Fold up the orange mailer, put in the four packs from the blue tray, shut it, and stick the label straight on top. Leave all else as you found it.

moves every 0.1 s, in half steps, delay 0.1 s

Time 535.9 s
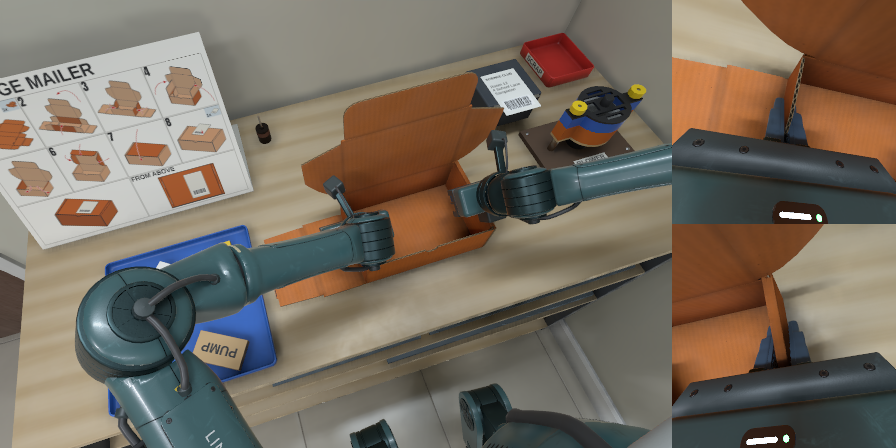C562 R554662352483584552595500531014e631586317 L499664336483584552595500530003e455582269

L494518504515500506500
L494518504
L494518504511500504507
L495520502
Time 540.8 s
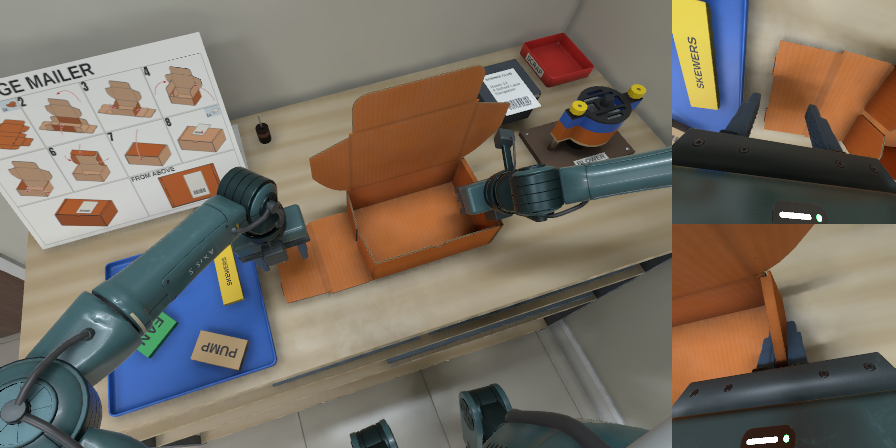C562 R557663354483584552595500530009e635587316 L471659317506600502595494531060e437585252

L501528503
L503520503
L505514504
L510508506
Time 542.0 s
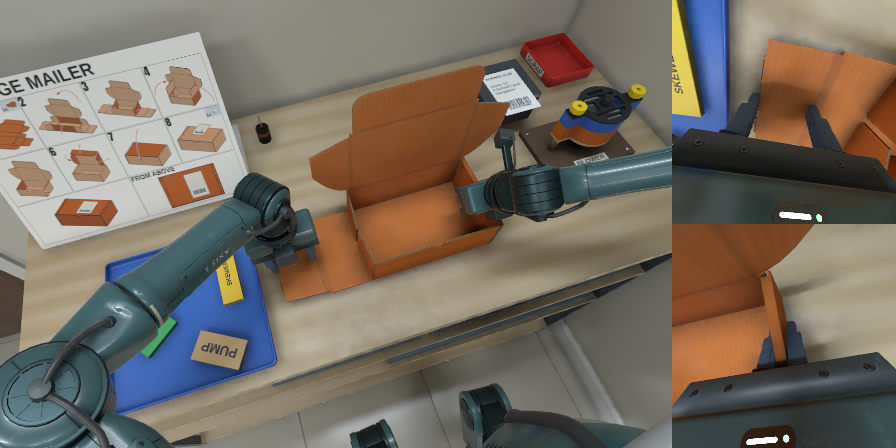C562 R557663354483584552595500530009e635588316 L474663319505600502595495531061e439586255

L524460510
L532462513e512478507
L537464515502500494500e513480510
L545466518506500485500e506490502
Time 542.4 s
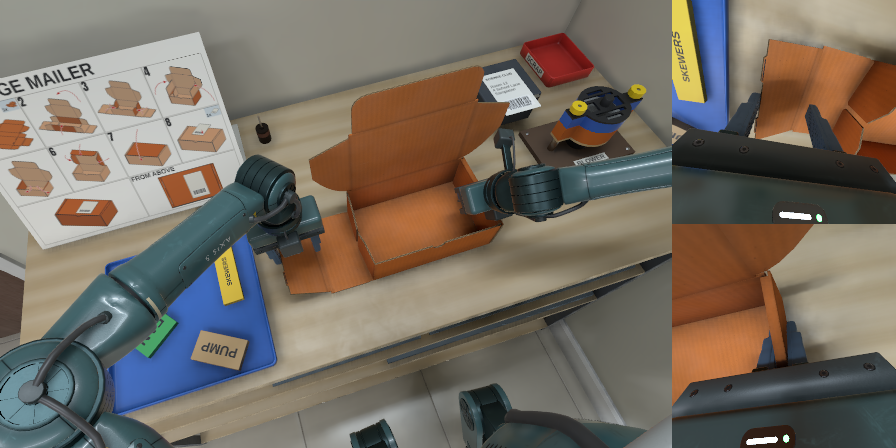C562 R557663354484584552595500530009e635587316 L478654320505600502595495531061e441582255

L548468519508500475500
L554476521510500470500
L556484520511500468500
L554496521511500466500
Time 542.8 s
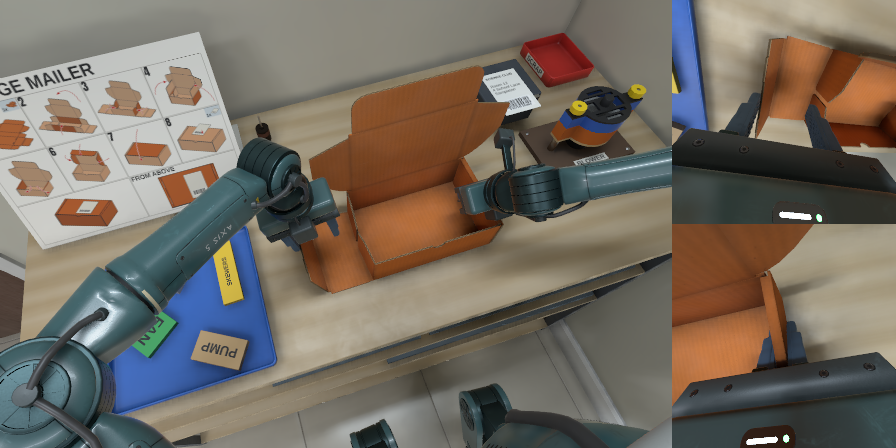C562 R557663354484584552595500530009e634587316 L489646323521597508593477531060e441583255

L548504519510502465500
L543512517510500465500
L537516515511500468500
L530520512510500470500
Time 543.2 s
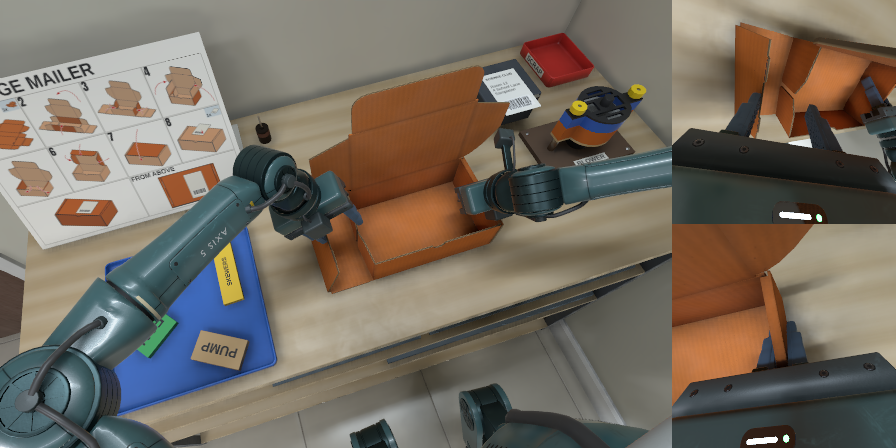C562 R557663354484584552595500530009e634587316 L498646326541590513586457528060e439588254

L520518508508500475500
L499508502499500497500e499498497
L479498494491500522500
L456508487484500545500
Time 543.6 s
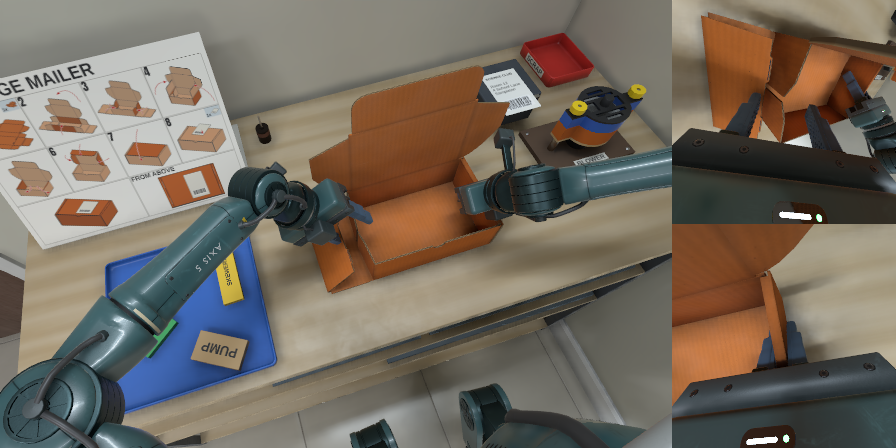C562 R557663354484584552595500530009e635587316 L501648327551584517580446526060e437591254

L440530483481500559500
L448546486482500555500
L467558491486500542500
L484562498490500526500
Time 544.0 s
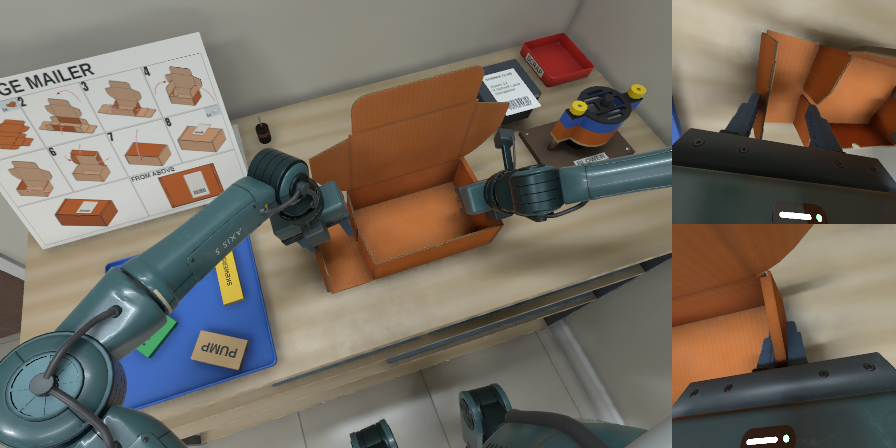C562 R557663354483584552595500530009e635587316 L490655324516599506594483530060e444584260

L496556500494500515500e520506525
L501544503497500507500
L503530503
L507516503
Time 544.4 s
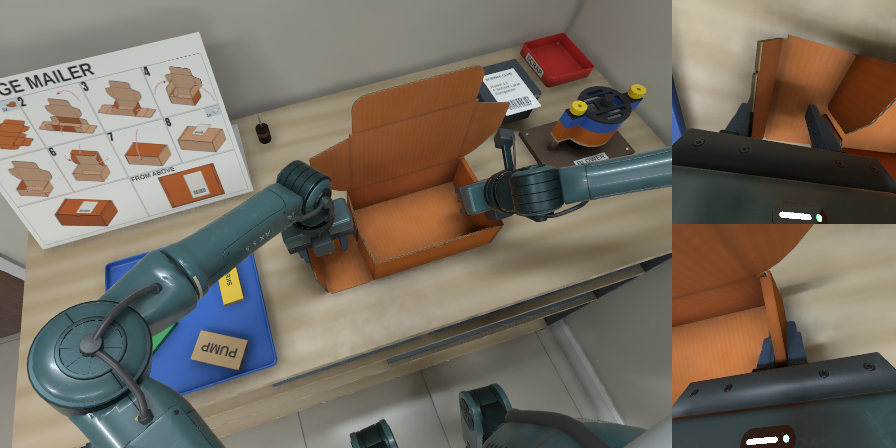C562 R557663354483584552595500530009e635587316 L489665323506600502595494531060e447586264

L511506504
L512502507
L510500506
L509490506
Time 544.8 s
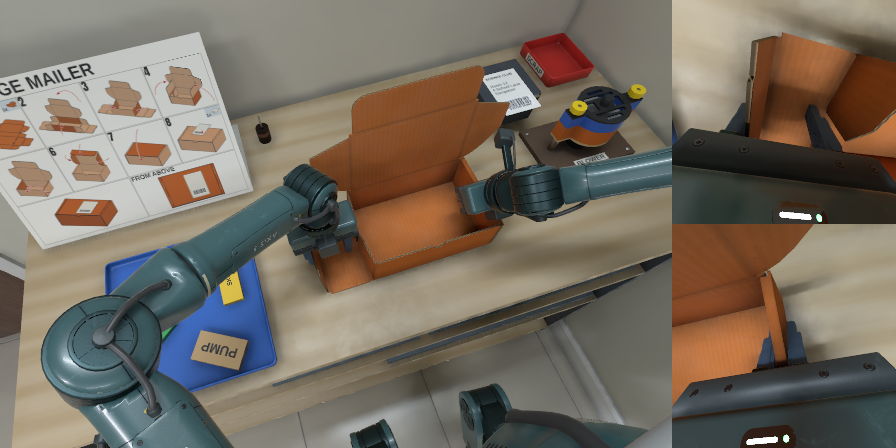C562 R557663354483584552595500530009e635587316 L491666324506600502595494531060e448586265

L505478504501500496500
L507466505506500485500
L510462506508500475500
L514458508511500468500
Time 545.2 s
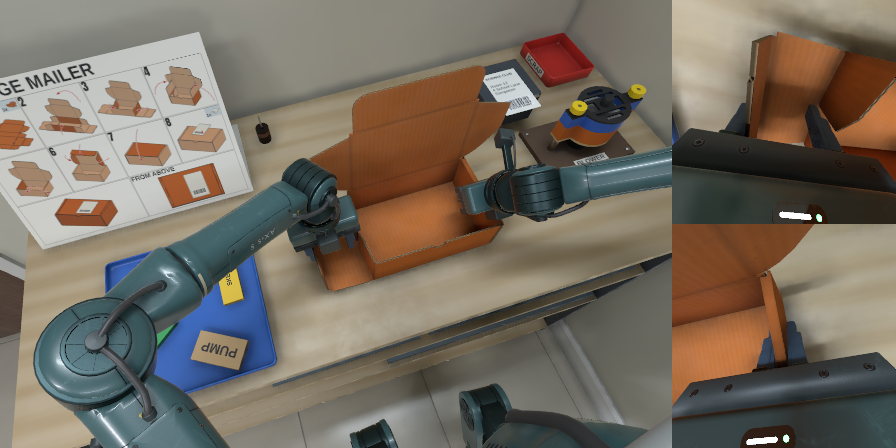C562 R557663354483584552595500530009e635587316 L492661324513599505594487531060e445586261

L518458509511500466500
L514472508507500477500
hold
hold
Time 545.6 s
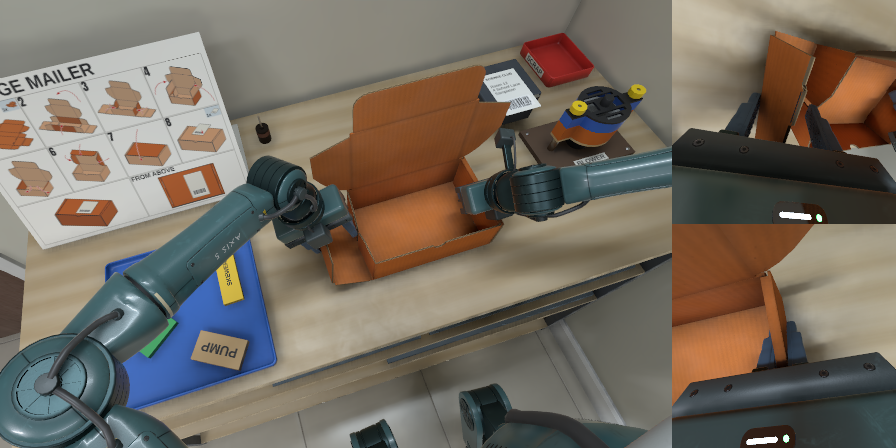C562 R557663354483584552595500530009e635587316 L494654325530595510590468530060e440588257

hold
L517484507507500483535
L530468512511500468500
L535462514512500464500e482518480
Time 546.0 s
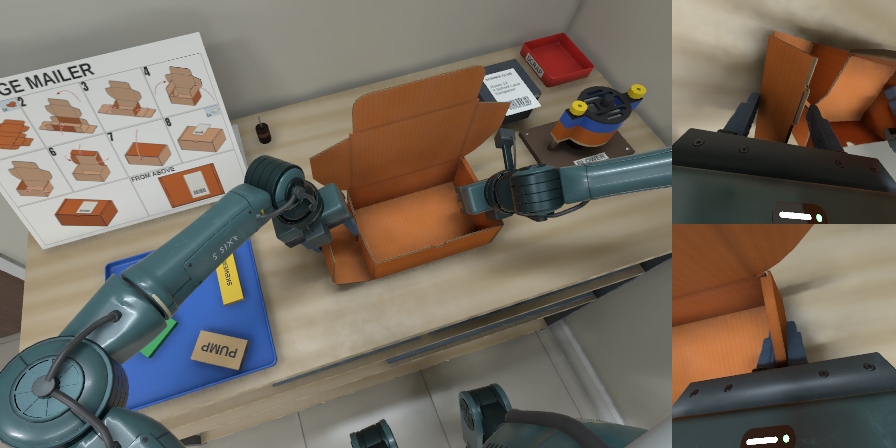C562 R557663354483584552595500530009e635587316 L496651326537592513587461529072e438590255

L537462515512500464500e485518483
L537464515513500462500e486526486
L535470514510500463500
L529478514511500466500
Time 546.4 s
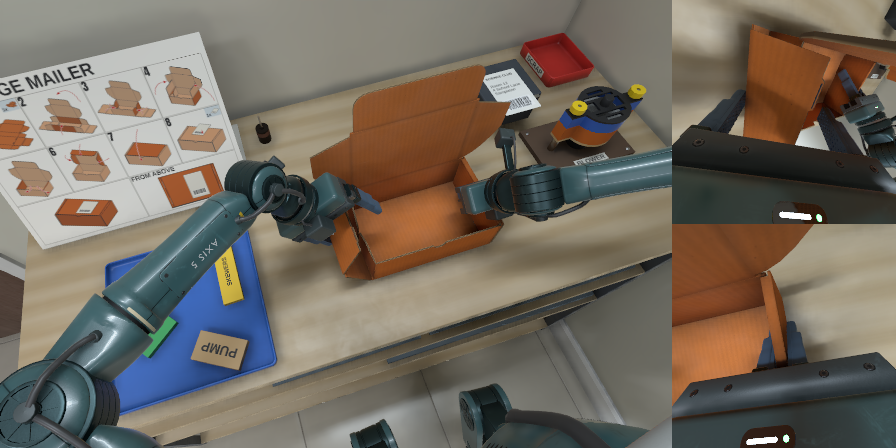C562 R557663354483584552595500530009e635587316 L503644328557580519576440524095e436593252

L525486512511500468500
L522494511508500475500
L520498510503500486500
L513502505502500494500
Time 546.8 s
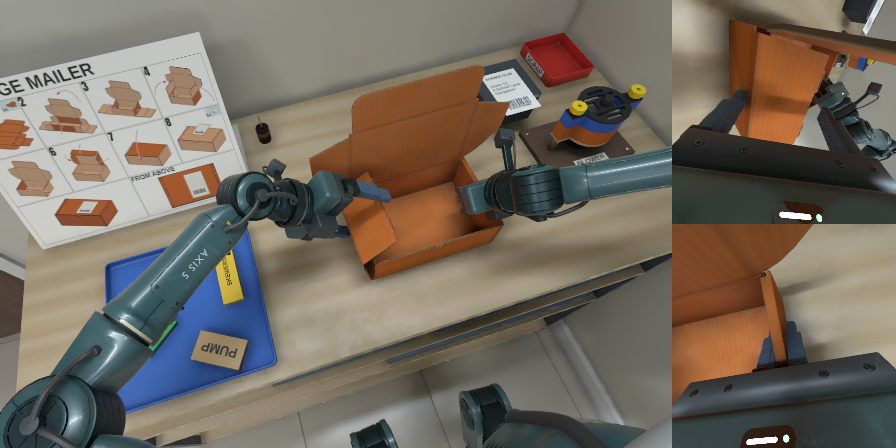C562 R557663354483584552595500530009e635587316 L508640330574563524560422519095e434601251

L506504502
L501502503
hold
L500502504500500500460
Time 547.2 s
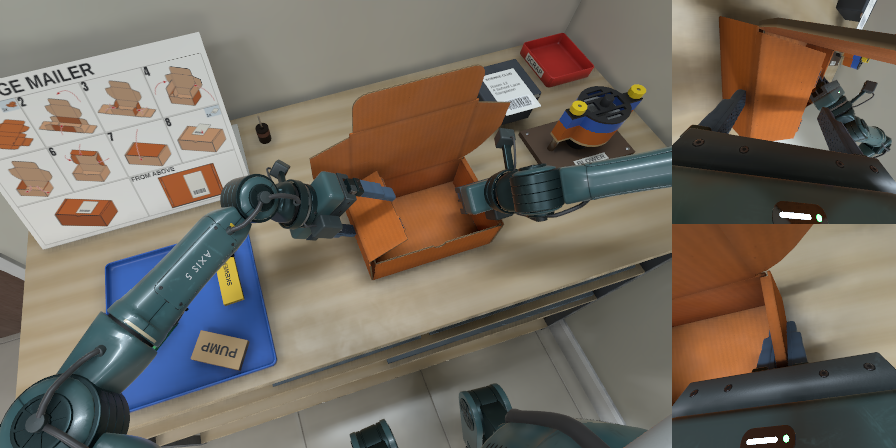C562 R557663354483584552595500530009e635588316 L509640330575562525559421519095e434601251

L500508504499498504460
L501514507499496508460
L500520506499496513466
L495524507500494517500
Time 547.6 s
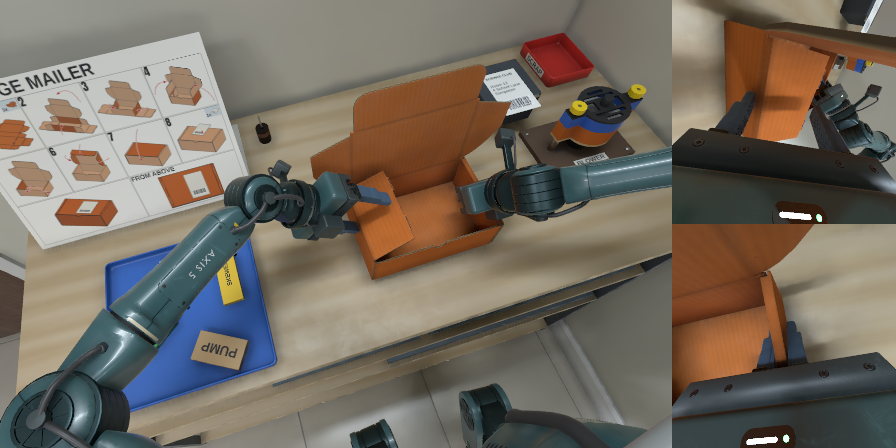C562 R557663354483584552595500530009e635588316 L509642330570566526563425520064e435600251

L495526507501490524500
L494528510503488531500
L496526511506488535500e519444516
L494526510507486537500
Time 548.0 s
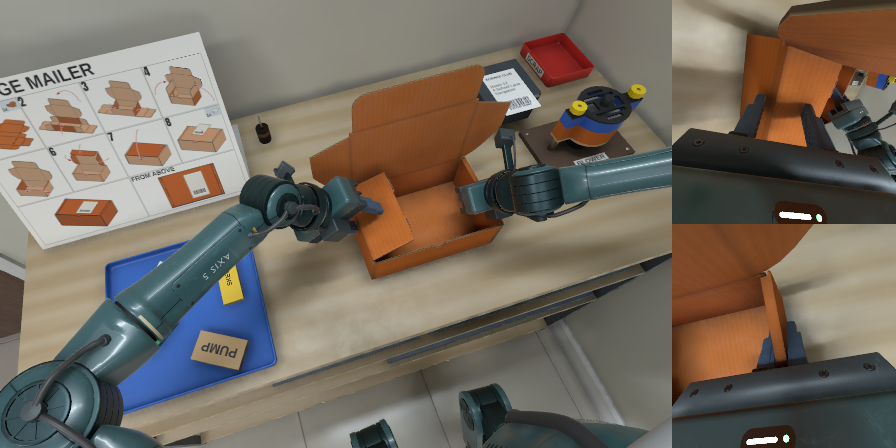C562 R557663354484584552595500530009e635587316 L508647332552579532576440524048e437591254

L493520512509488538500
L496516516509488538500
L498514516509490538500
L499516514510490539500
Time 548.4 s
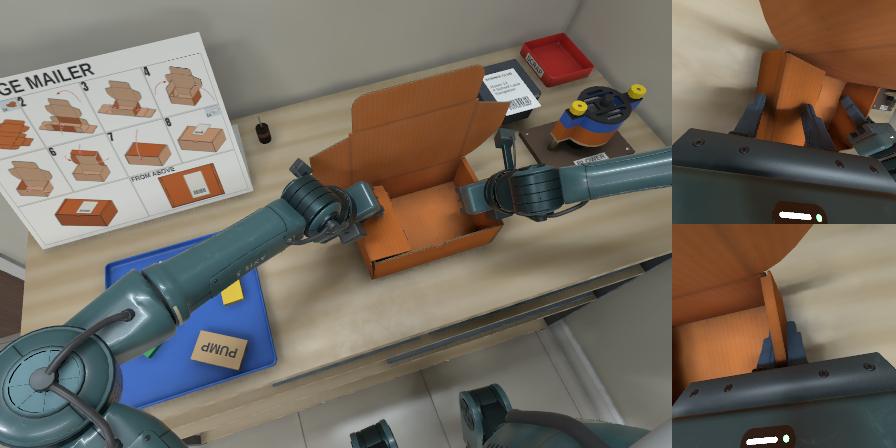C562 R557663354484584553595500530009e634587316 L507650334526587542588461528048e445579259

L497516514509492538500
L497516514507494537500
L497518514507496537500
L497518512508498533500
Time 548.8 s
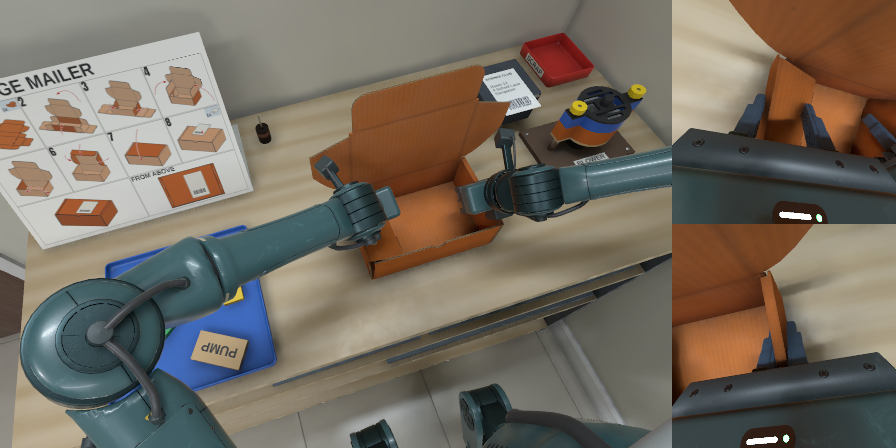C562 R557663354484584553595500530009e634587316 L506653336502588548593481530048e454573264

L496518511507498531500
L496516511509498527500
L497510507506500517500e520504514
L499506504502500505500
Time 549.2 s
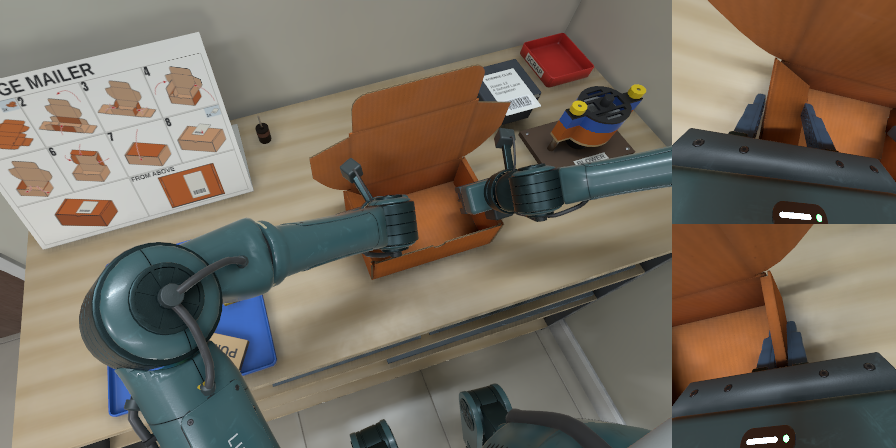C562 R557663354484584552595500530009e634587316 L506655338483583554595500531048e465571271

hold
L499502502
L497502501500500500460
L490506498
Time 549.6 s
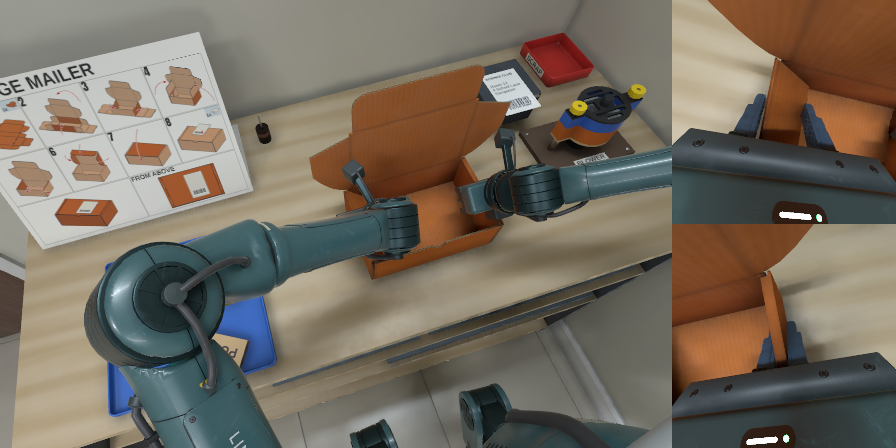C562 R557663354484584552595500530009e635587316 L506655338483582554595499531047e464571271

L483510495497500501500e481514494
L476512495e474522494
L480512496e473518491
L480512496499498502500e484514496
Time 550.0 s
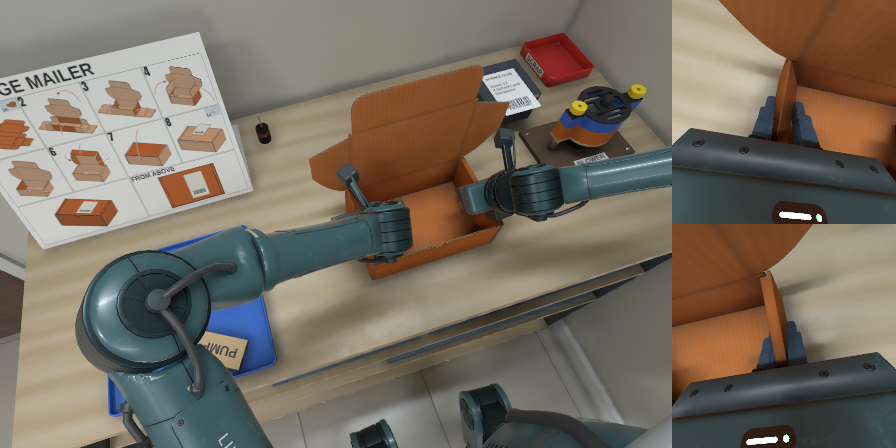C562 R557663354483584552595500530009e634587316 L503657337484583554595499530016e460574270

L486516499
L489520500
L489528500
L491538501
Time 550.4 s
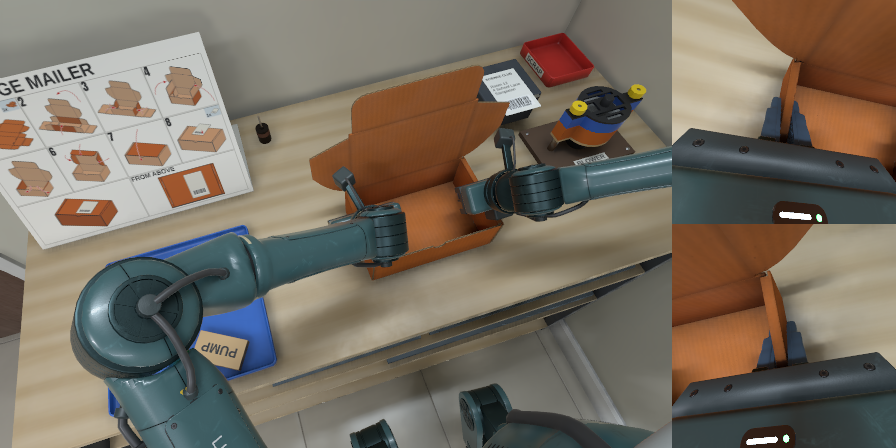C562 R557663354483584552595500530009e634587316 L503657337483582555595499530010e459575269

L491546501
L492548499
L492548499
L492546499
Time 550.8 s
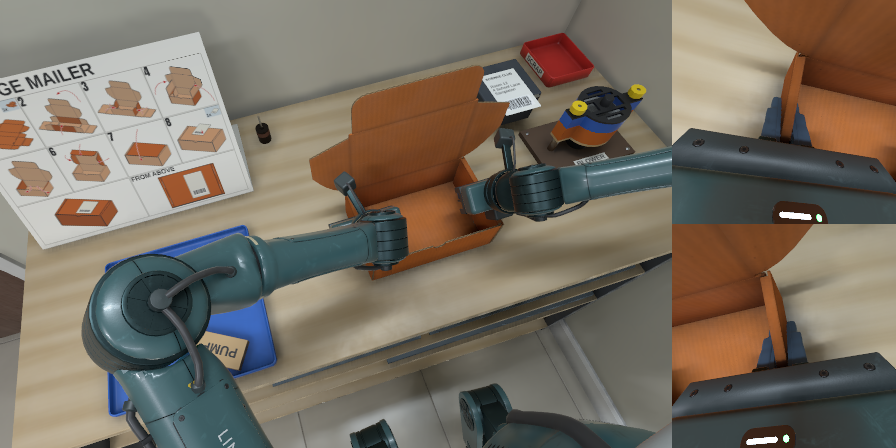C562 R557663354483584552595500530009e634587316 L502661337482582555595500531009e460577271

L492548499
hold
hold
R500512504502500501500 L496522500
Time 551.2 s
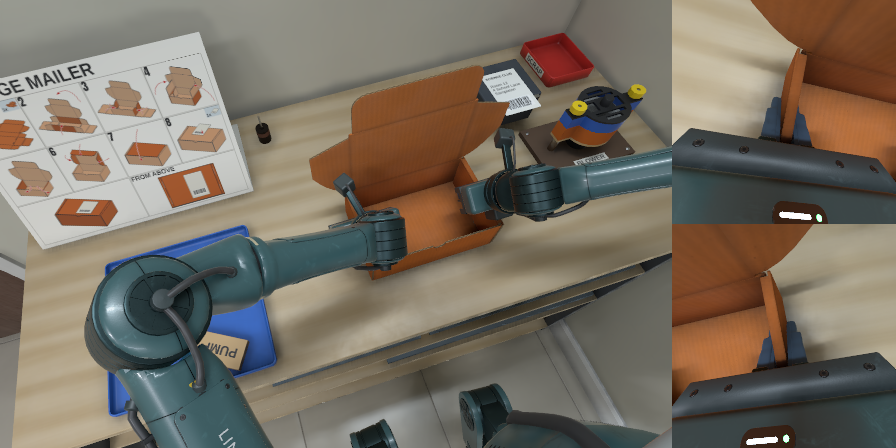C562 R557663354483584552595500530009e634587316 L502662336483583553595500531010e460578271

R497504503 L497506503500500500500
R481502505502500501500 L483502506
R460502508e459496512 L462502509e470512484
R436502509 L438502510504502501500e451522472
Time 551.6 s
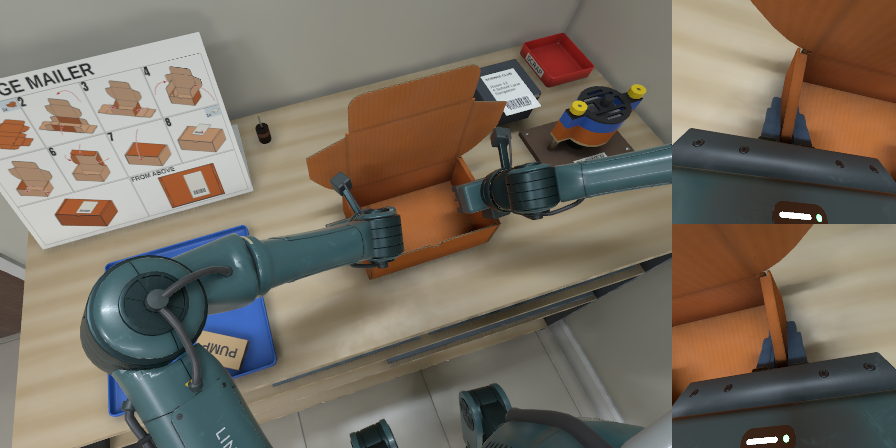C562 R553663355484584552595500530009e631587317 L499662337483583552595500531009e457579269

R425502509502502501500 L426502512e446520463
R432504507 L434504510e453522466
R448504505 L449504510e460526471
R473504504 L472502506
